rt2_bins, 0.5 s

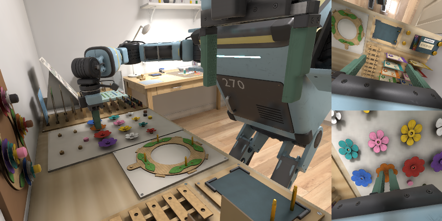R 566 -293 24, 0 0 -100, 7 100 0, 13. L 489 263 240, 0 0 -100, 0 100 0, 110. Base. Camera 713 424 298, -50 -80 -33, -83 55 -7

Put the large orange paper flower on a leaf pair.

0 126 132 151 128 128 128 231 128 128 128 128 128 128 0 128 128 128
